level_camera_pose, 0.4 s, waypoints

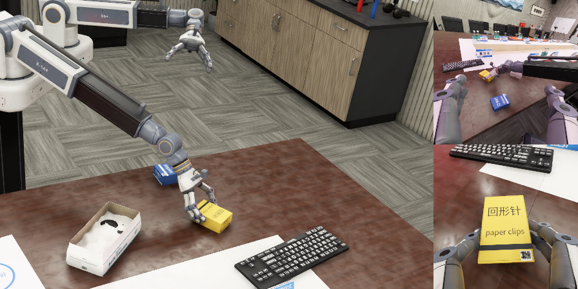R 104 1088 1489, 58 74 -35, -51 0 -86, 68, tips 0 -44 146, 12 42 147, -12 42 147. L -5 755 1891, -3 34 -94, -99 -12 -1, 126, tips 0 75 145, 12 -74 147, -12 -74 147. Camera 1119, 6 49 87, 99 -12 0
R526772622558574465449500414068t500500500i500500500m500500500 L499689723497534406401488499126t500500500i500500500m500500500

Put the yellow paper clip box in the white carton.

R523768623564574480470500405054t500521497i500483498m500484498
